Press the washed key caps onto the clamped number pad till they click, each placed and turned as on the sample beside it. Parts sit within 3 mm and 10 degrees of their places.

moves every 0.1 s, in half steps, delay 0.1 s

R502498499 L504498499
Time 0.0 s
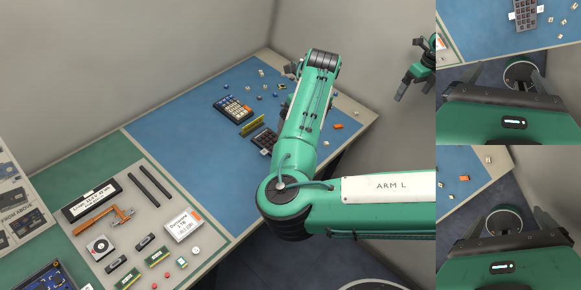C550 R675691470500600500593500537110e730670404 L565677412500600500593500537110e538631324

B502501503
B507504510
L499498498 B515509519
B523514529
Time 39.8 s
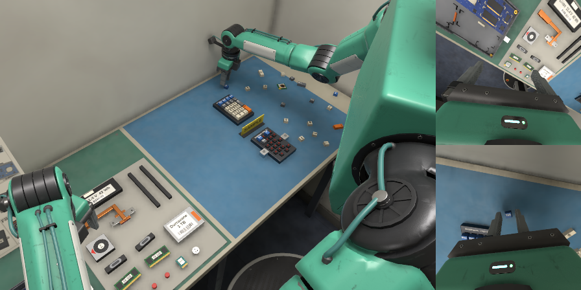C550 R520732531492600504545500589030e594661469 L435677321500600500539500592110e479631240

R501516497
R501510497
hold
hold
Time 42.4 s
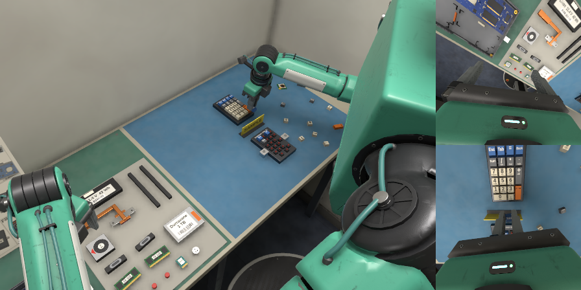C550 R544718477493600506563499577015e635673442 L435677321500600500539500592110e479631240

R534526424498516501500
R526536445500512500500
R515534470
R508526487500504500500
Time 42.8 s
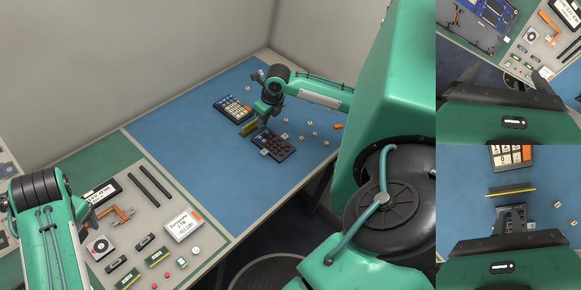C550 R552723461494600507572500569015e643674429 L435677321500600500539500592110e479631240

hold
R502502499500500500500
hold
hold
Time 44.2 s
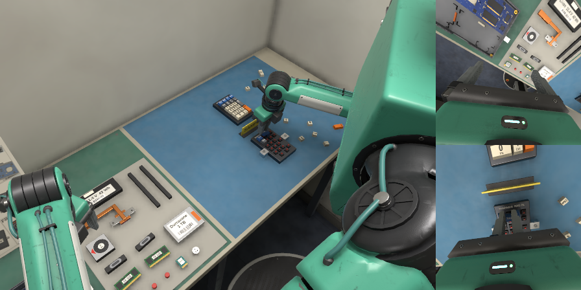C550 R552727459494600507573500568015e644675427 L435677321500600500539500592110e479631240

R502510499
R502506499500500500510
R502504499500500500508
hold
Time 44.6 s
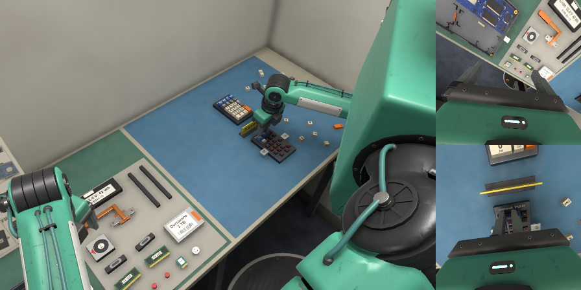C550 R552730459494600507573500568018e644675426 L435677321500600500539500592110e479631240

hold
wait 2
R502494499
R503488501500502500477
R503490501
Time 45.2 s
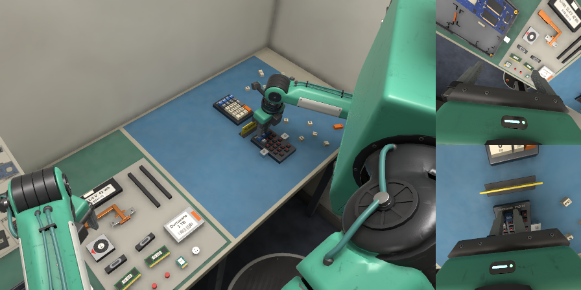C550 R552729459494600507573500568023e644675426 L435677321500600500539500592110e479631240

hold
R502498499
hold
R502504499
R502510499
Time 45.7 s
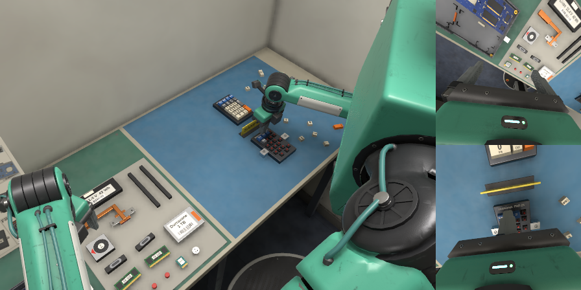C550 R552728459494600507574499568000e644675426 L435677321500600500539500592110e479631240

R502516499
R500518500
R502524499
R502530499
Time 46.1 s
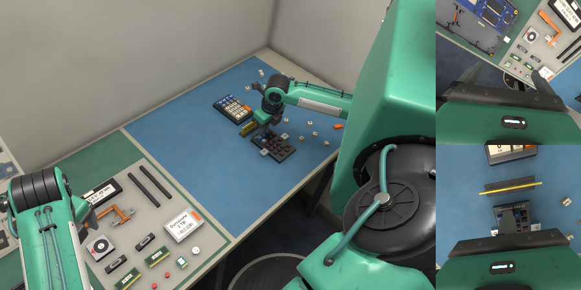C550 R552730459494600507574499568000e643675426 L435677321500600500539500592110e479631240

R502532499
hold
hold
R502532499498500501500
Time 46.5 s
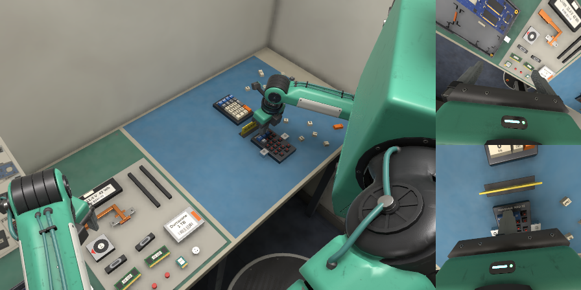C550 R552730459495600508573499568000e643675426 L435677321500600500539500592110e479631241

R502528499
R502512499
R502494499
R500480500
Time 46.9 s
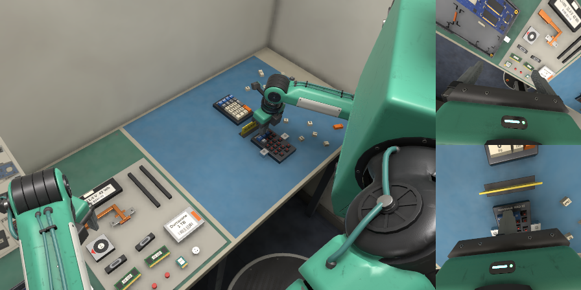C550 R552730459495600507573499568000e643675427 L435678321500600500539500592110e479632241

R503468501
R514460504501506502500
R523454513503516503530
R542458532506528504500
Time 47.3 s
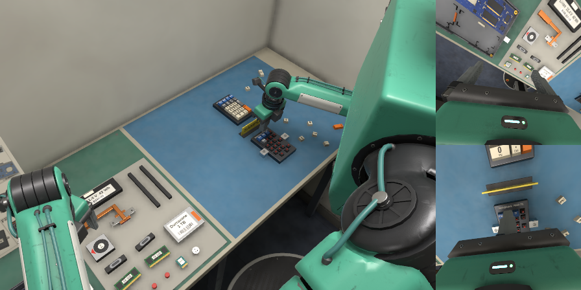C550 R553724460494600507574500567000e644674427 L435677321500600500539500592110e479631240

R560470548508538506500
R579486560508546506500
R593496570510550505500
R599500577511550503500
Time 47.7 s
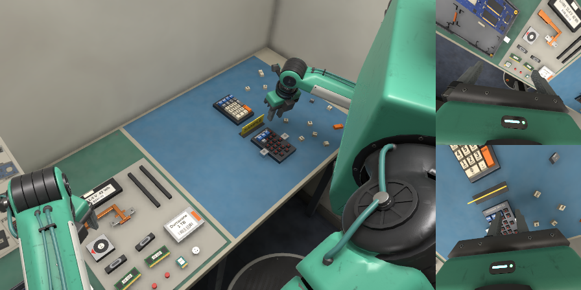C550 R565718469493599513589500545030e652672421 L435677321500600500539500592110e479631240

R601500576511550503500
R600500579511550503500
R602502578513548500500
R599500577512548498500
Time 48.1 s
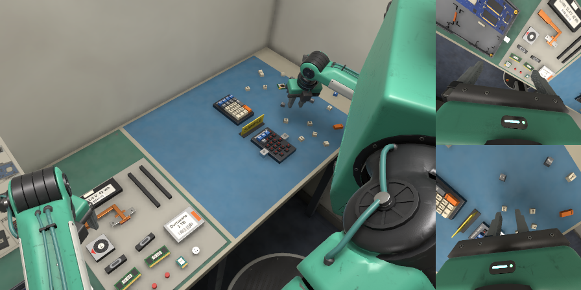C550 R586717486497597523600501509030e658669413 L435677321500600500539500592110e479631240

R601500576512550498500
R599500577511550496500
R601500576511548496500
R599500577509538497500
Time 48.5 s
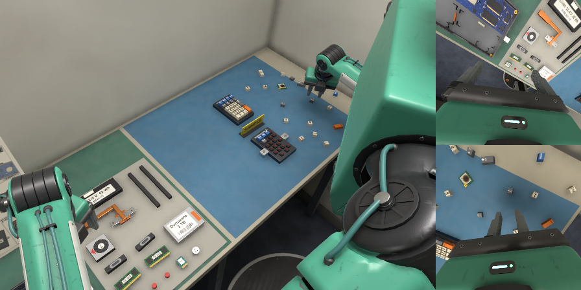C550 R607717502508595530596500473030e657670411 L435677321500600500539500592110e479631240

R599502577505528496500e506490536
R596506574503516497500e516484543
R588514568e517482539
R570532553
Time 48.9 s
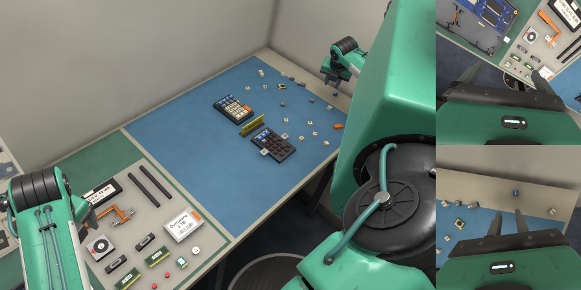C550 R628718518517594531588500453030e658668417 L435677321500600500539500592110e479631240

R550544536
R527542518
R511528509
R503514501
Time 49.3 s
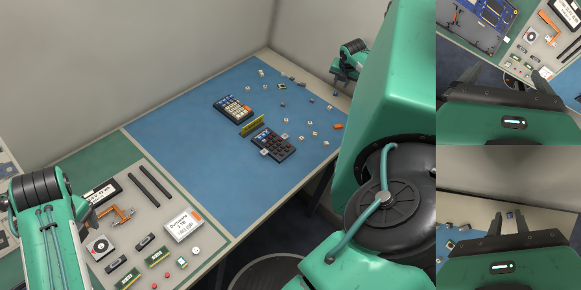C550 R639726527517593531588500453030e659667422 L435677322500600500539500592110e479631240

hold
hold
R502498499
R502500499
R501508497
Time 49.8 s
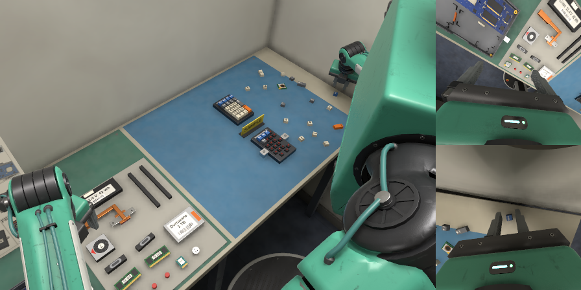C550 R639728528517593532588500453030e658667422 L435677322500600500539500592110e479631240

R499518496
R501524496
R501524497
R501518497
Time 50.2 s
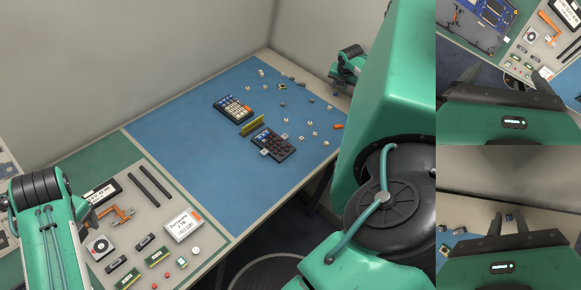C550 R639731527517593532588500453030e657668422 L435677322500600500539500592110e479631240

R501510497
R501504497
hold
hold
